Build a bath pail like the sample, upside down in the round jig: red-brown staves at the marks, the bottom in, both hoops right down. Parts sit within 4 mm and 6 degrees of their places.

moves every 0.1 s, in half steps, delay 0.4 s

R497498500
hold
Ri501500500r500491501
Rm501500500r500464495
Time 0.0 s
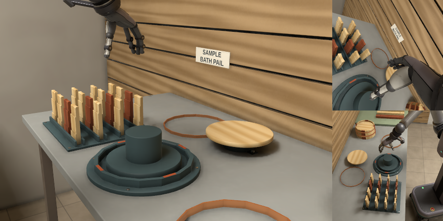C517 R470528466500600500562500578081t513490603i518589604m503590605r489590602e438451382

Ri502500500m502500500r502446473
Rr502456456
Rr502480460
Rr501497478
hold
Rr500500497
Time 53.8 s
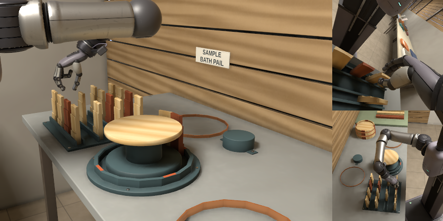C517 R421559506494600498405493468020t513523604i520556605m506555605r492534555e482507455

R492534501
R496522499
R498510499
hold
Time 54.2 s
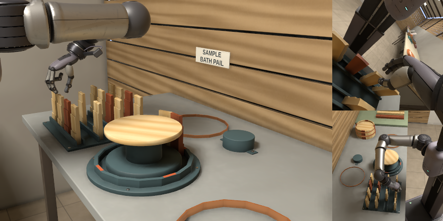C517 R416564509494600496415493447020t513523604i520556605m506555605r492534555e476509465

Re502508494
hold
hold
hold
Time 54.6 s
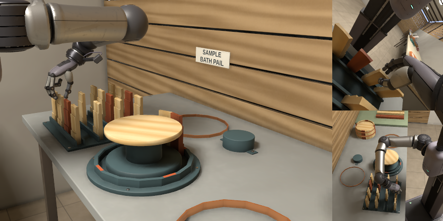C517 R415567509494600496416493446020t513523604i520556605m506555605r492534555e476510466

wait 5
R497504497t500504500i500496500m500495500
R497508497503502500500
R497508497t500504500i500496500m500495500
Rt500504500i500495500m500495500
Rm500495500
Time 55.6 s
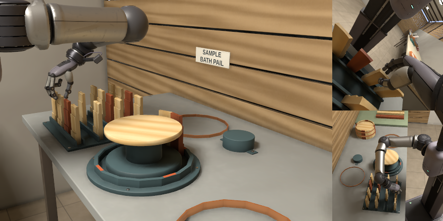C517 R416567509494600496416493446020t513523604i520555605m506555605r492534555e476511466

Rt500504500i500495500m500495500
Rt500504500i499495500
Rt500499500i499495500m499500499
Rt500503499i499499499m499497499
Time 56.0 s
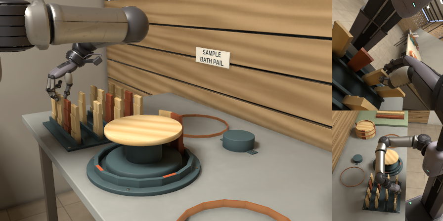C517 R415569509494600497416493447009t513528604i520550605m506549605r492534555e476511465

Rt501508497i499498498m499496498r500500499
Rt501513496i499497498m500494498r500500497
Ri499496498
Rm500494497
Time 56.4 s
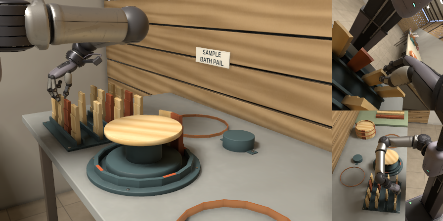C517 R415568509494600497416493447006t513528605i520546606m505547605r492534555e476511465

R498496499r500500498
R498486499i499495499r500500498
R498472499r500500498
R498452499500508500500e508486491
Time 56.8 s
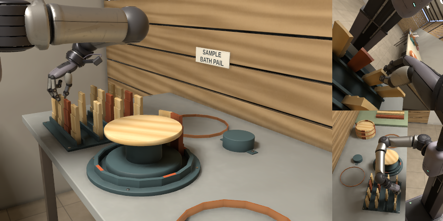C517 R415569509494600497416493447004t513530604i520547605m506546606r492534553e476511465

R497434497498516499500r500500498
R498422499500528500500
R500416497500538500500
R505416497500544500500r500501498
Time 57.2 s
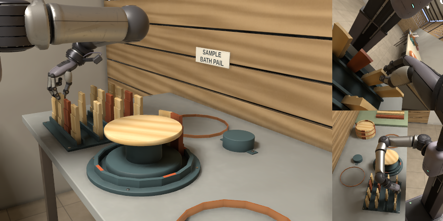C517 R415566509494600497416493447004t513530604i519546605m506546605r492534551e477509465

R511416493500546500500
R519420489500546500500
R528426484499546502500
R542436480499546502500r500501499e526484423
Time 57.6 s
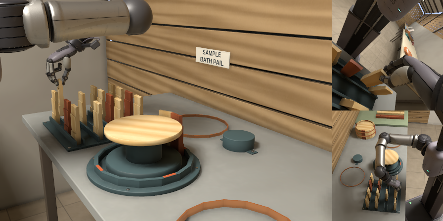C517 R416552508494600498408494463004t513530604i519546605m506546605r492534549e480503459

R553446476500546500500
R562458470500546500500
R567470467500546500500
R570480467500546500500
